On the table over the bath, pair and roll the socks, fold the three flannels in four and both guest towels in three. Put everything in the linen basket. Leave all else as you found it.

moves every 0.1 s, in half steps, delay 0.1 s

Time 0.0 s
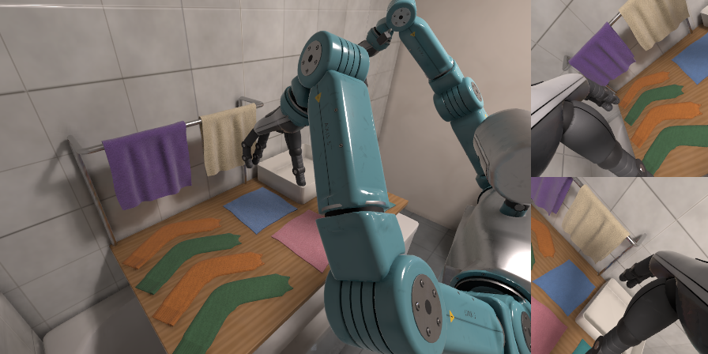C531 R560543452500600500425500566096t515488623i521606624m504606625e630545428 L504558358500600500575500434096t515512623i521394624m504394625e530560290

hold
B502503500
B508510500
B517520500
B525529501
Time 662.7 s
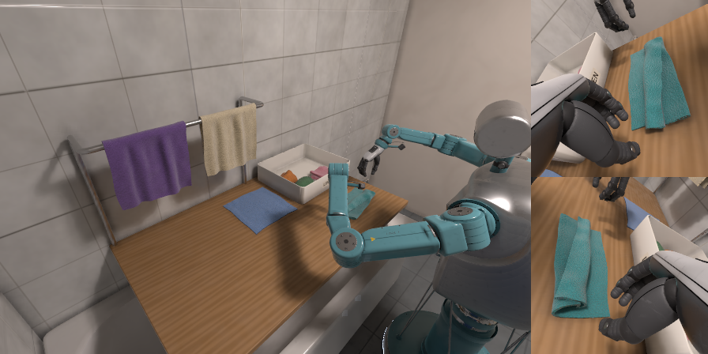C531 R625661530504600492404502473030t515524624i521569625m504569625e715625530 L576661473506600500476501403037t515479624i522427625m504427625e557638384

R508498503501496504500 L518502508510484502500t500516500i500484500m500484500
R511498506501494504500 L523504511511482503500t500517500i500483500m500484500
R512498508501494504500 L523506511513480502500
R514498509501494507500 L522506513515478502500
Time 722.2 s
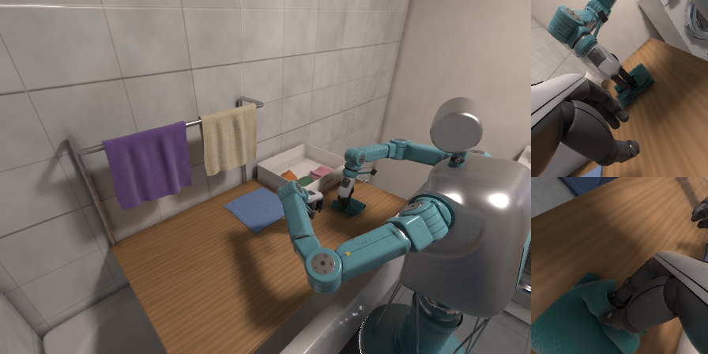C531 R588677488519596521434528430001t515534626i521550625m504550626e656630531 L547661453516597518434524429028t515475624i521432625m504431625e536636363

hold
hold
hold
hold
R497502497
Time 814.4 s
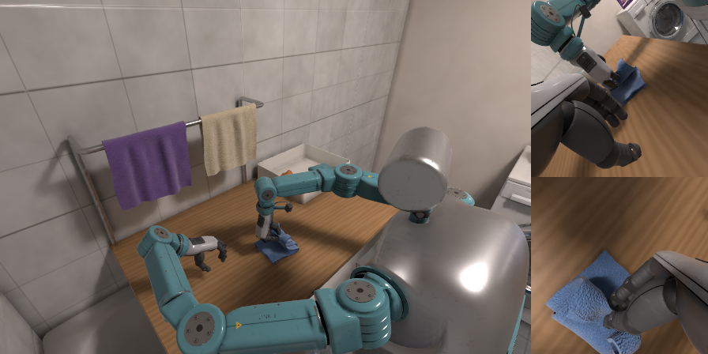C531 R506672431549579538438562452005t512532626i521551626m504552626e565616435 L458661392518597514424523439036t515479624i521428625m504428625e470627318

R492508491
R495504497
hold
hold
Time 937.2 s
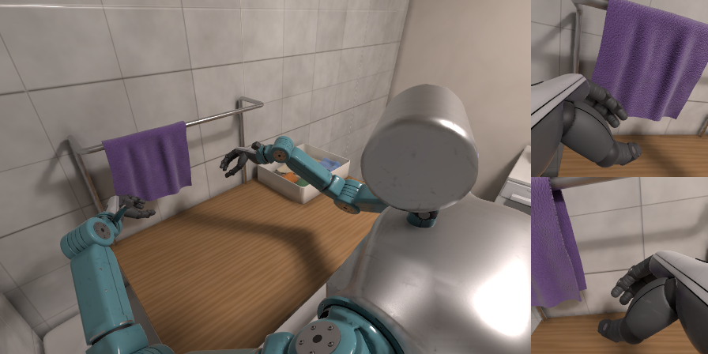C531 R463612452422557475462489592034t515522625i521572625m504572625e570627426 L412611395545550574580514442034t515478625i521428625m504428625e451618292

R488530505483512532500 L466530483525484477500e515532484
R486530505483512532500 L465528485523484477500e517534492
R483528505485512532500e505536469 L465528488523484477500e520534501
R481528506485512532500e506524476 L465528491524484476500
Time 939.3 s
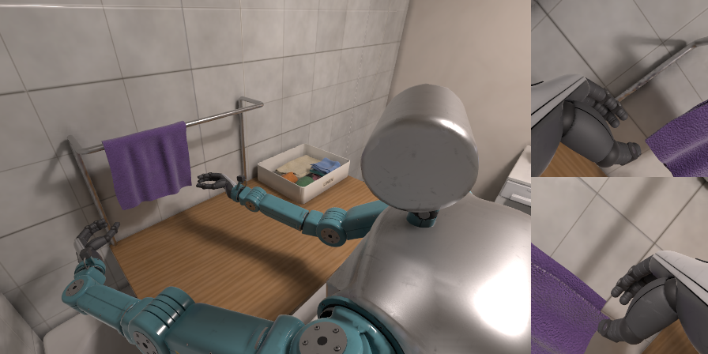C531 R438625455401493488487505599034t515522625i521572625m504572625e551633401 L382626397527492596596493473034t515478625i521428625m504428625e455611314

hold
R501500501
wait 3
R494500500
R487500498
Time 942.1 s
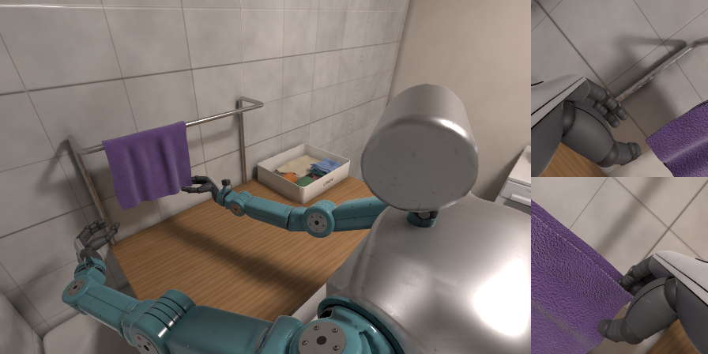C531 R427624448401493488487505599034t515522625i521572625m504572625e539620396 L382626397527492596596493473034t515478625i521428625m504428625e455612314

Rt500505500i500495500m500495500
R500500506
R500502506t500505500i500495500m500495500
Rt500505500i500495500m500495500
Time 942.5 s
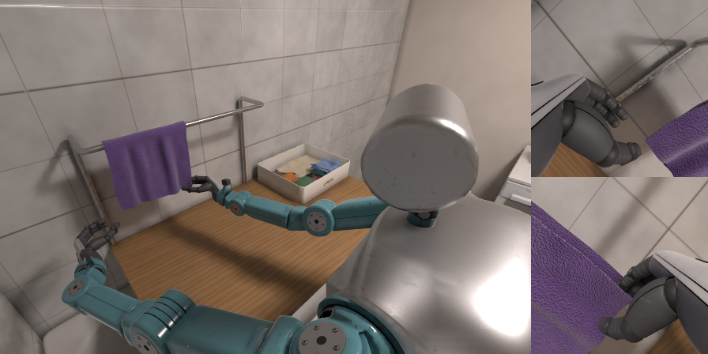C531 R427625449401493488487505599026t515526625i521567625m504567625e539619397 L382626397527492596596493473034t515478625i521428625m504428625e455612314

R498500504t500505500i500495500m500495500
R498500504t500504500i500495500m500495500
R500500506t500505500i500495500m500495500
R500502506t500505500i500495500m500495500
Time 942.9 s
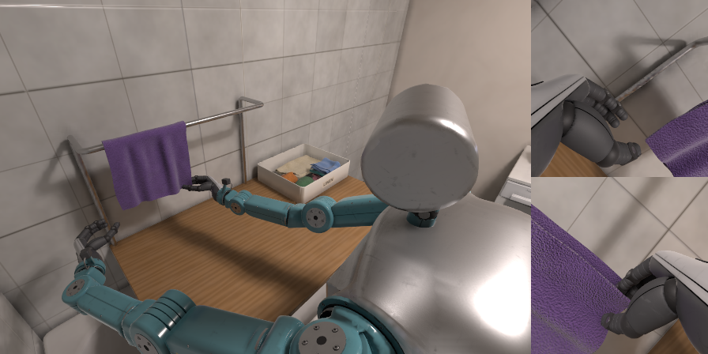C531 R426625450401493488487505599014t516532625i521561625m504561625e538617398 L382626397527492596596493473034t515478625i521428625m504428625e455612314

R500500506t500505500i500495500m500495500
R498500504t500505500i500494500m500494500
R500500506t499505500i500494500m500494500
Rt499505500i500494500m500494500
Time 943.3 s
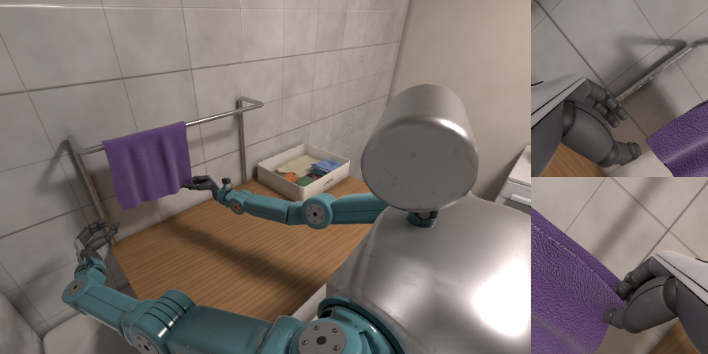C531 R426625451401493488487505599002t516538625i521555626m504554626e538614400 L382626397527492596596493473034t515478625i521428625m504428625e455612314

Rt500507500i500493499m500494500
Rt500508499i500493498m500494499
Rt501510497i499493498m501496498
Rt501516495i498490497m501495497
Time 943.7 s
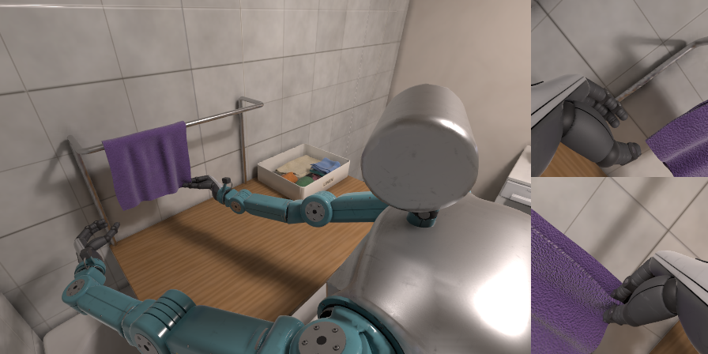C531 R426625451401493488487505599000t515537626i522552626m503550627e538614400 L382626397527492596596493473034t515478625i521428625m504428625e455612314

Rt502519493i498488495m501494496
hold
hold
Rt502520494
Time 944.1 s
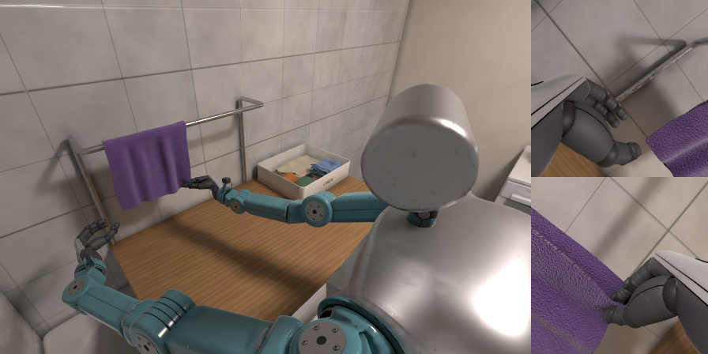C531 R426625452401493488487505599000t515537626i521550625m504549626e538614400 L382626397527492596596493473034t515478625i521428625m504428625e455612314

hold
hold
hold
hold
R510500502496500496500
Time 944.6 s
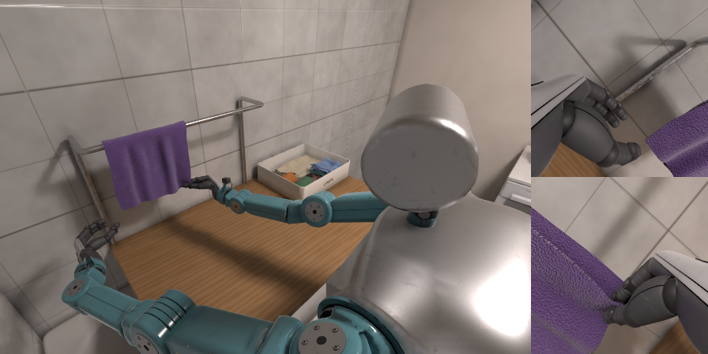C531 R426625452401493488487505599000t515537626i521550625m504549626e538614400 L382626397527492596596493473034t515478625i521428625m504428625e455612314

R519496494491500492500
R527488479484500491500e551580503
R531484469479500489500e558564526
R536488465475498484500e553544536
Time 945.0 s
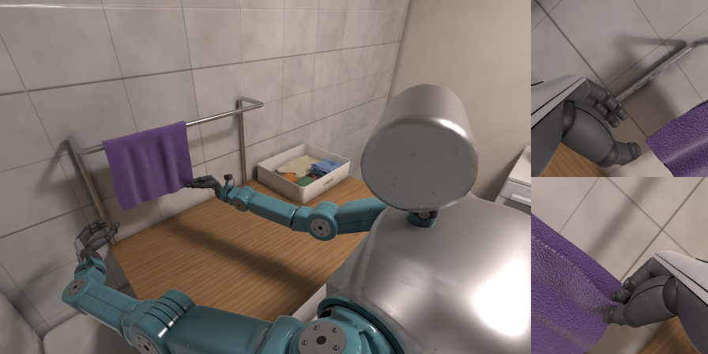C531 R431623449401498489488514598000t514537626i521550625m504549626e547629400 L382626397527492596596493473034t515478625i521428625m504428625e455612314

R537484464474496483500e543526536
R536482465475496484500e536514535
R536478468475496487500e529506533
R533474471475496490500e524498532
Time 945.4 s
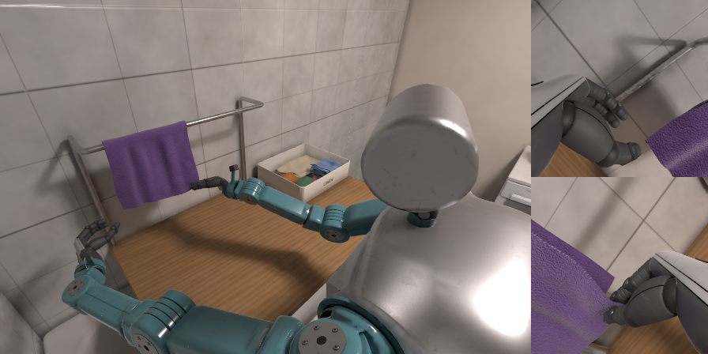C531 R439621442401507487490534594000t514537626i521550625m504549626e555633407 L382626397527492596596493473034t515478625i521428625m504428625e455612314

R533472473475496490500e519492534
R530472476478496490500e515486535
R525472480481496493500e512484532
R519476485485498495500e508484527
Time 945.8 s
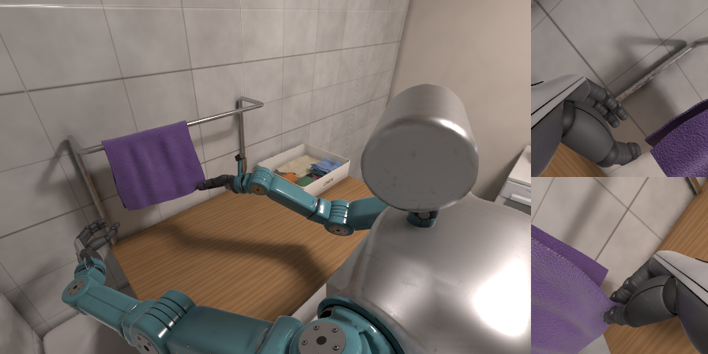C531 R446616435402511483491550586000t514537626i521550625m504549626e559631413 L382626397527492596596493473034t515478625i521428625m504428625e455613314

R512482489489498497500e505486520 Le500498500
R507492496e504492510
R501496499e501496504
hold
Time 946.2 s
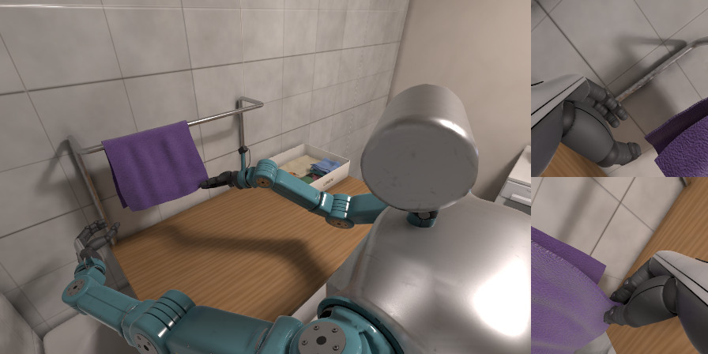C531 R448613433402512482491556582000t514537626i521550625m504549626e560630416 L382626397527492596596493473034t515478625i521428625m504428625e455612314

hold
hold
hold
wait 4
L504496504499500501500
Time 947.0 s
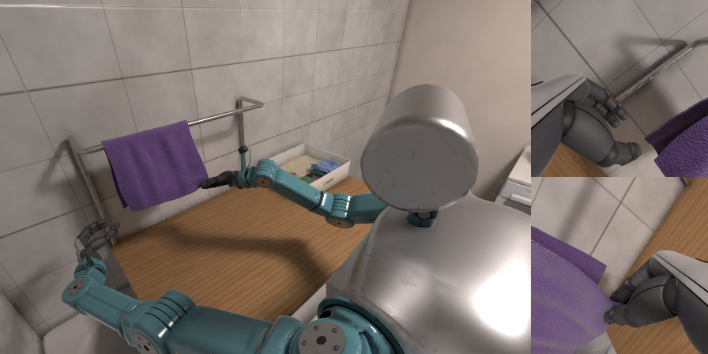C531 R448613433402512481491556582000t514537626i521550625m504549626e560630416 L382626397527492596596493473034t515478625i521428625m504428625e455612314

L509494510497502503500
L517492517496506504500
L520488522496506504500
L521488524494506505500
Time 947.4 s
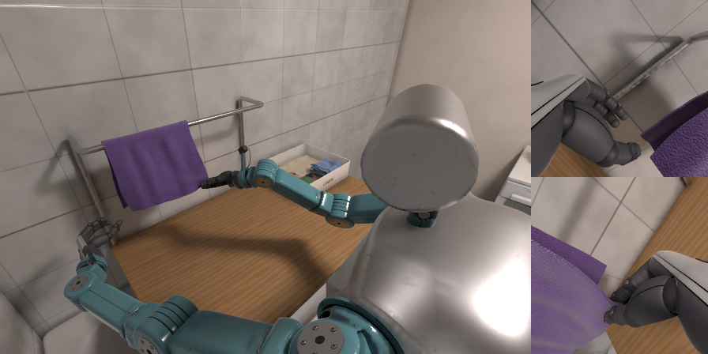C531 R448613433402512481491556582000t514537626i521550625m504549626e560630416 L384624399529495596595495471034t515478625i521428625m504428625e456616313

L520486522494506505500
L517488517496506504500
L512494511497504503500
hold
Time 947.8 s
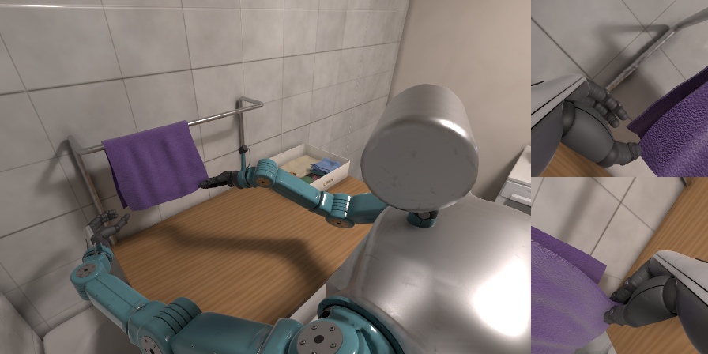C531 R448613433402512481491556582000t514537626i521550625m504549626e560630416 L389622404533500594594496467034t515478625i521428625m504428625e457617314

hold
hold
L501500504
L504500510
L506500516
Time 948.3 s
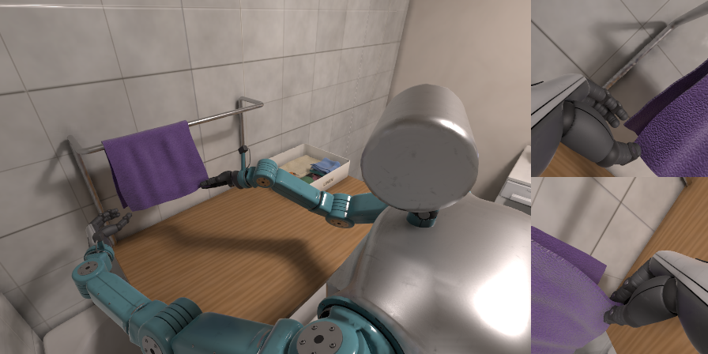C531 R448613433402512481491556582000t514537626i521550625m504549626e560630416 L389622404533500594594497467034t515478625i521428625m504428625e457617314

L509502519
L510500520
L513500521
L516502521
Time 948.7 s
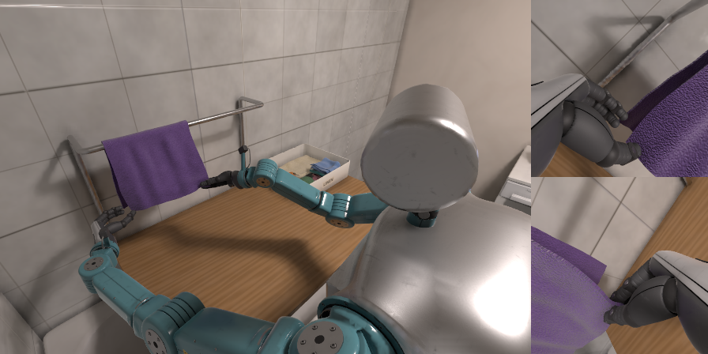C531 R448613433402512481491556582000t514537626i521550625m504549626e560630416 L391622408533500594594497467034t515478625i521428625m504428625e458617317

L515502519
L515500516
L519500515
L519502512
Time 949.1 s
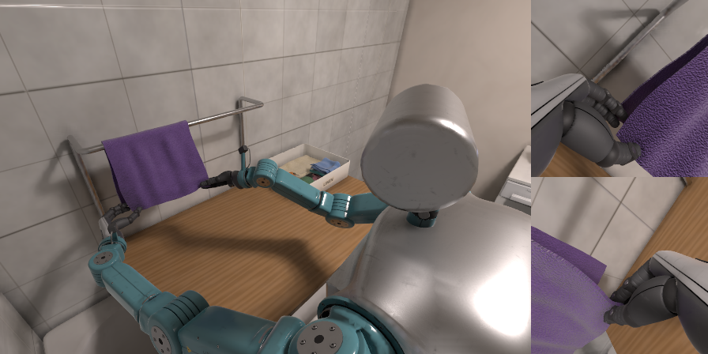C531 R448613433402512481491556582000t514537626i521550625m504549626e560630416 L394622412533500594594497467034t515478625i521428625m504428625e460619318

L517500507
L514500504
L510500502
L506500500
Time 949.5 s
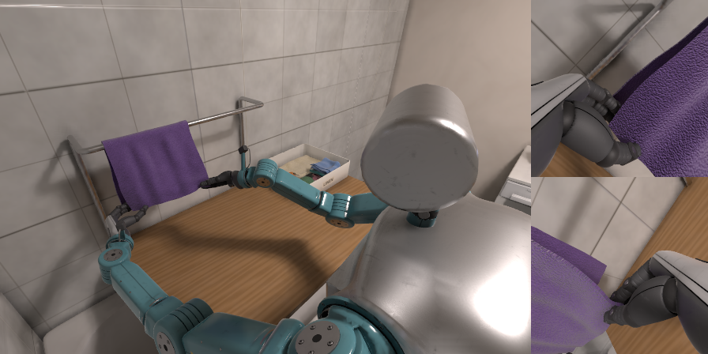C531 R448613433402512481491556582000t514537626i521550625m504549626e560630416 L398622414533500594594497467034t515478625i521428625m504428625e462623316

hold
L500500500
hold
Lt500497500i500502500m500503500
L497500500t500495500i500504500m500505500
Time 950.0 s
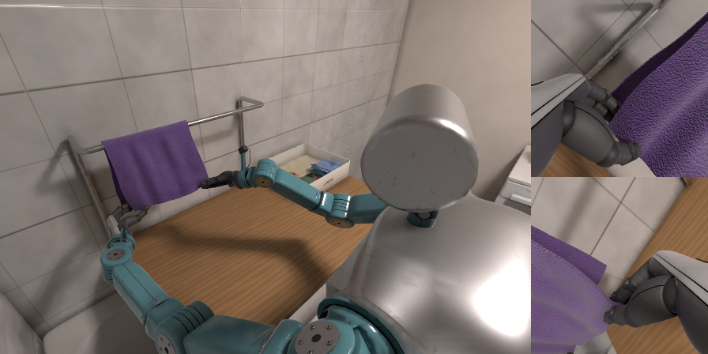C531 R448613433402512481491556582000t514537626i521550625m504549626e560630416 L398622414533500594594497467033t515477625i521429625m504429625e462623316

Lt500495500i500504500m500505500
L496500501t500495500i500504500m500505500
Lt500495500i500504500m500505500
L496500501t500495500i500504500m500505500
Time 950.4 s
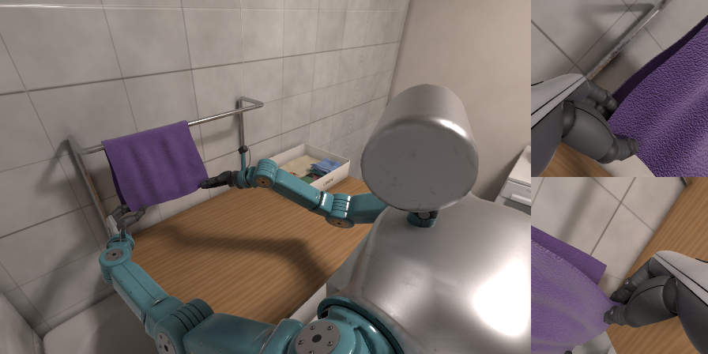C531 R448613433402512481491556582000t514537626i521550625m504549626e560630416 L397622414533500594594497467021t515471625i521434625m504436625e461622317

Lt500496500i500504500m500505500
L496500501t500495500i500504500m500505500
Lt500495500i500504500m500505500
L496500501t500495500i500505500m500505500
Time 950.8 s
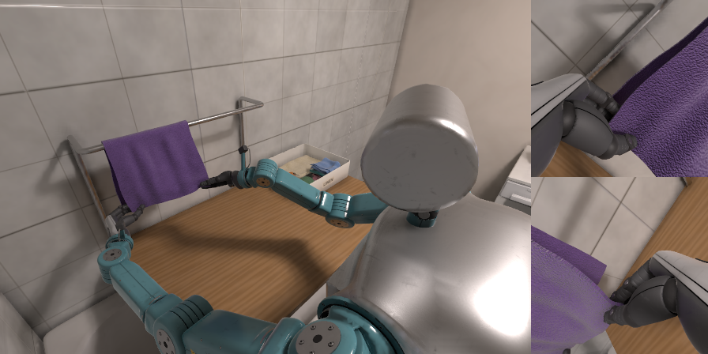C531 R448613433402512481491556582000t514537626i521550625m504549626e560630416 L397622414533500594594497467009t515465625i521439625m504442625e461621318

Lt500495500i500505500m500505500
L496500501t500495500i500505500m500505500
L496500501t500495500i500505500m500505500
Lt500493500i500505500m500506500
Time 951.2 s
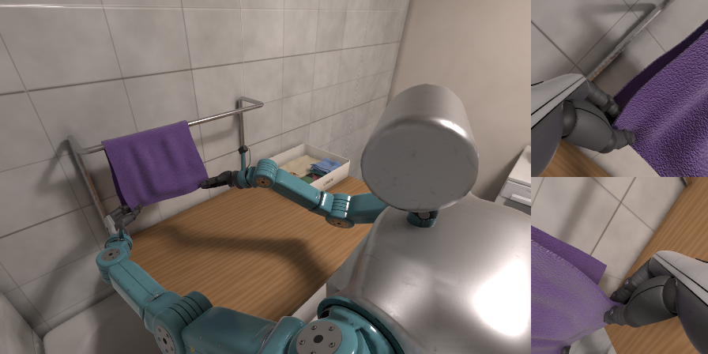C531 R448613433402512481491556582000t514537626i521550625m504549626e560630416 L396622414533500594594497467001t515461625i521444626m504447626e461619319

Lt500492499i500506499m500506499
Lt500497499i500507499
Li500508498m500504498
Lt500488497i499504498m500504498
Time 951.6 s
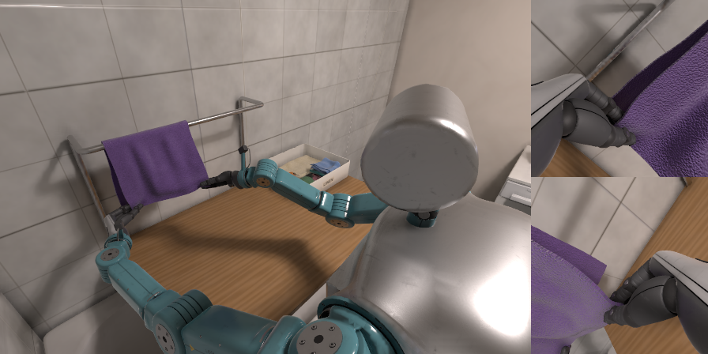C531 R448613433402512481491556582000t514537626i521550625m504549626e560630416 L396622414533500594594497467000t515463626i522448626m504450627e461619319

Lt501482495i499505497m501505497
Lt501478494i498508497m501506497
Lt502479493i499510496
Lt502480494
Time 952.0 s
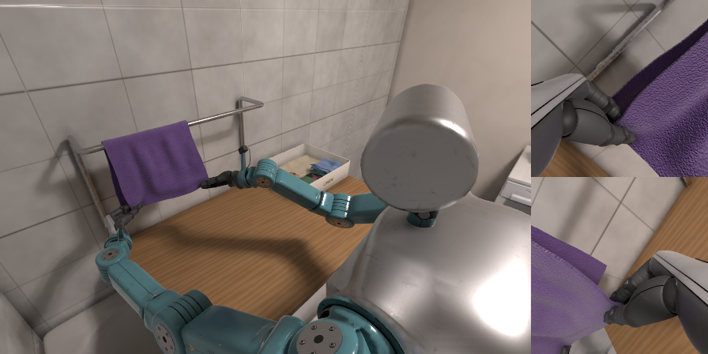C531 R448613433402512481491556582000t514537626i521550625m504549626e560630416 L396623414533500594594497467000t515460626i522446626m504449627e461619319

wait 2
Li498511496
L499498496499500499500
R501500501499498499500 L502494490496498493500
R503498503496498498500 L512488484492498485500
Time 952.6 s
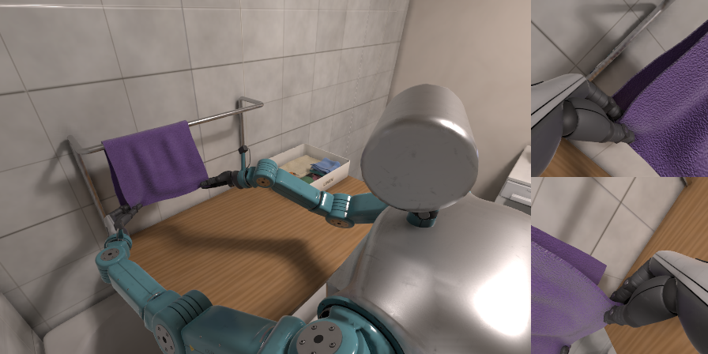C531 R448613433403512481491556582000t514537626i521550625m504549626e560629416 L396622414533501594594495467000t515459626i522445626m504449627e460620317

R505496506494496500500 L525482480490498480500
R505496506494494500500 L532478476489496472500
R505492509493494498500e506488516 L534476472488496468500e477504426
R505490509493494498500e509482522 L534474472486496467500e477492438
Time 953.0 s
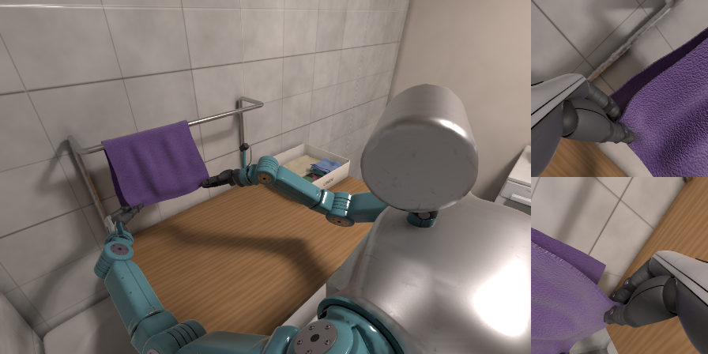C531 R449612434403512477489559580000t514537626i521550625m504549626e561628418 L401619409531503595593477471000t515459626i522445626m504449627e457625302

R508490509493494498500e510482523 L533472471486496467500
R509488510492492500500e510482523 L531470472485496468500
R508486509490492498500e506484519 L530468473485496468500
R508484509493494498500e502484514 L530466473486496467500
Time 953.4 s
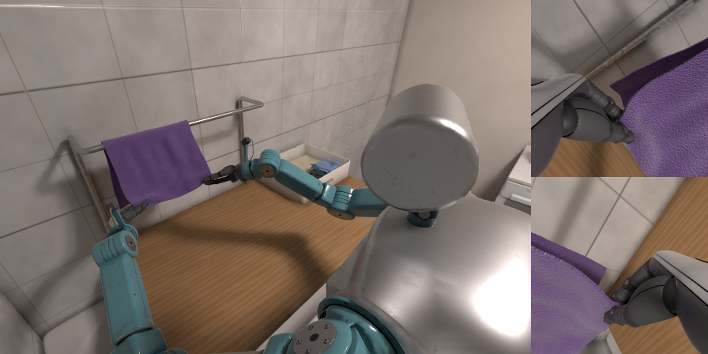C531 R451610436405511472485564575000t514537626i521550625m504549626e562624423 L408613403529507596586453478000t514459626i522445626m504449627e454622294

R508482509493494498500 L528466475486496467500
R509480510490494498500 L530464476485496468500
R512478508483496493500 L531464478485498468500
R517476504477498489500 L531464480485500468500
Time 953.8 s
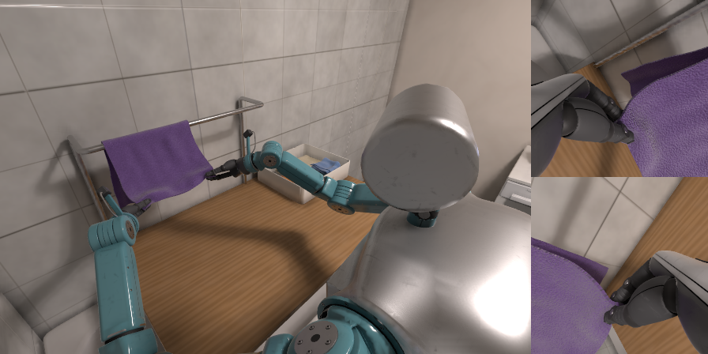C531 R453606438406511467484570570000t514537626i521549625m504549626e563621425 L414605398527510596572432487000t514459626i522446626m504449627e451618292

R524468497473500484500 L532464485485500468500
R532464490470500484500 L535462488486500469500
R537458488470500484500 L536458492486500469500
R540454485468500483500 L537458494485500468500
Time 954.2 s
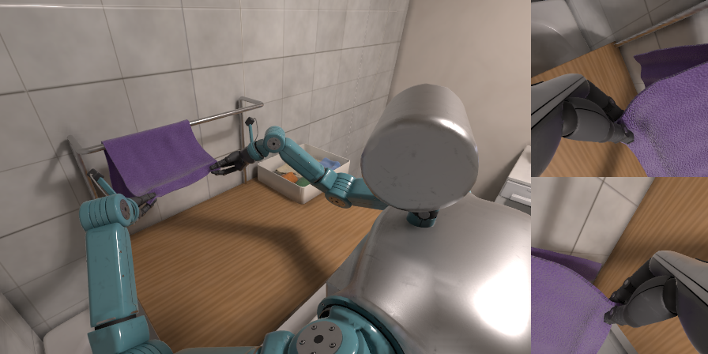C531 R458599437408513464491584554000t513537626i521549625m504549626e561615428 L421598394529514595555416496000t514458626i522446626m504449627e449611295

R540452485468500483500 L536458495486500467500
R539452487470500484500 L536456495488502468500
R537450488472498487500 L534452493490502471500
R536448489475498490500e499462514 L534448493493502474500
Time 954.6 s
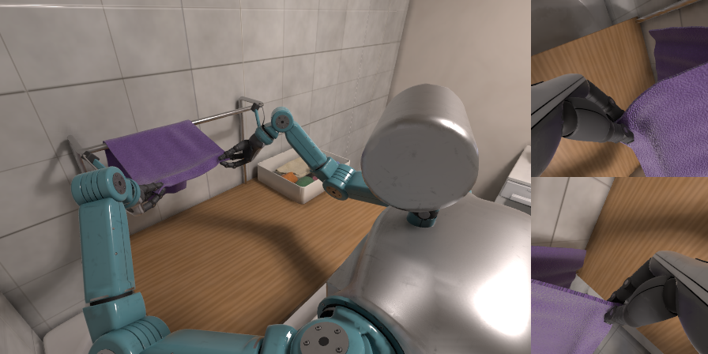C531 R467589434409516461502594533000t513537626i521549625m504549626e559608429 L429588393533516593533406504000t514458626i522446626m504449627e447603301

R535446491478498493500e512458522 L534446493496502477500
R534446493480498496500e512460519 L532446493497502479500
R533446495480498496500e505464512 L532444493498502480500
R529446493482498498500e500466508 L529444493498502483500
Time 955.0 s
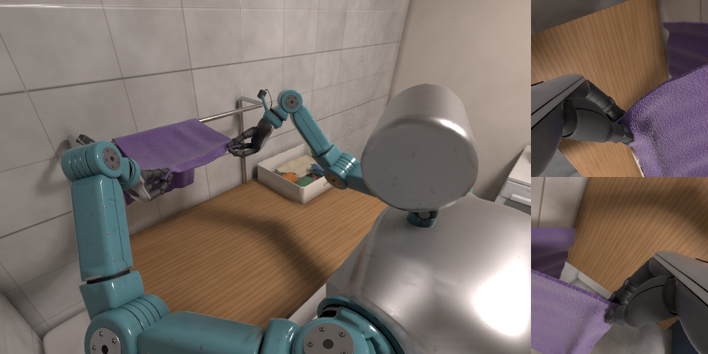C531 R475577432410513458506598517000t513537626i521549625m504549626e561599433 L436577391536513592517402507000t514458626i522446626m504449627e447596305

R524448494485498498500e504466510 L527450494499502484500
R521456497487498498500e511466512 L523456496499502487500e497468503
R517466498490498498500e513472512 L516466497499502490500e497470494
R511476498492498500500e511480509 L509476498499500493500e497478494
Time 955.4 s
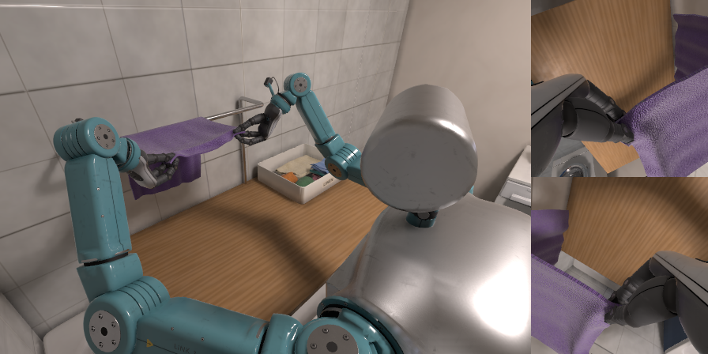C531 R480567430411510456508599506000t513537626i521549625m504549626e562592435 L442566390539510592506401508000t514458626i522446626m504449627e447590306

L504490499
R500498500
hold
hold
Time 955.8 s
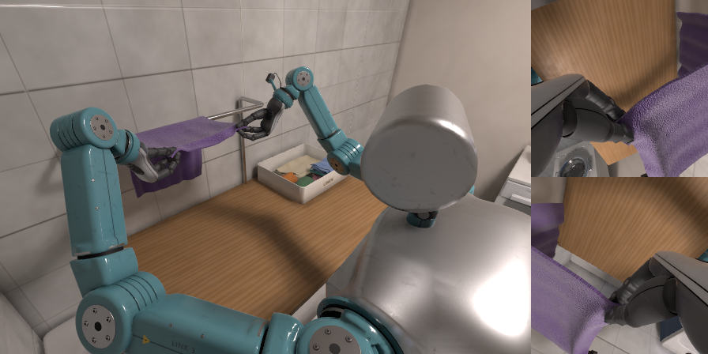C531 R481564430411509455508600504000t513537626i521549625m504549626e563591436 L443564390539509592504400509000t514458626i522446626m504449627e447588306

hold
hold
hold
hold
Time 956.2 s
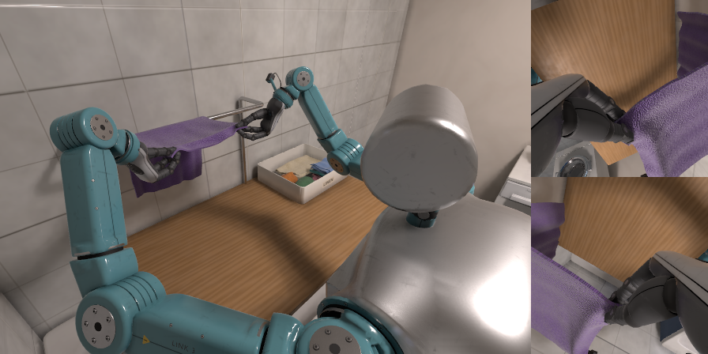C531 R481564430411509455508600504000t513537626i521549625m504549626e563591436 L443564390539509592504400508000t514458626i522446626m504449627e447588306

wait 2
R501498499 L504498502
R504498496500502500500e511496506 L510498505
R504496496e515494508 L512498505
R506498497e512494508 L512498505
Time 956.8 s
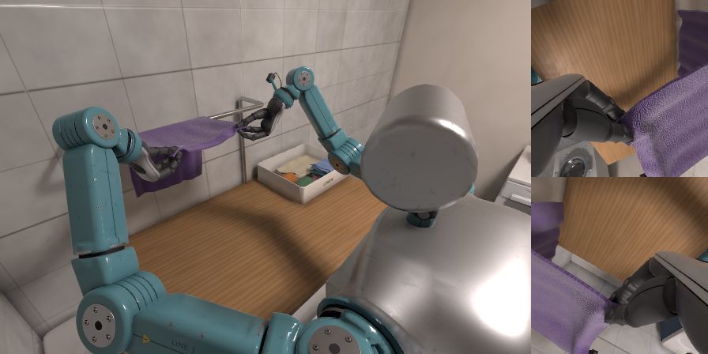C531 R481564429411509456508600504000t513537626i521549625m504549626e564590437 L444564390539509592504400508000t514458626i522446626m504449627e447588306

L508498503
L503500500
hold
hold
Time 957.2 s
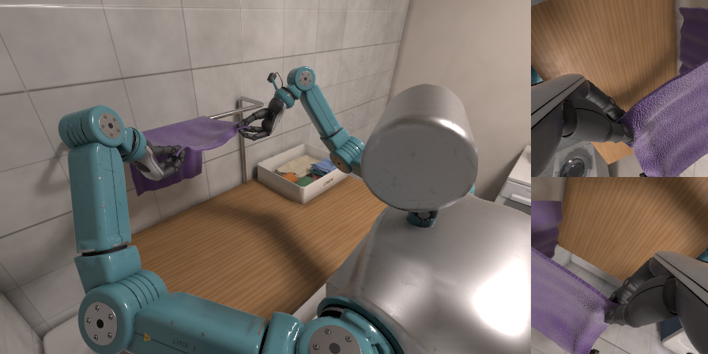C531 R482564429411509456508600504000t513537626i521549625m504549626e565590437 L445564391539509592504400508000t514458626i522446626m504449627e447588307

hold
hold
hold
B492500500
B478500500
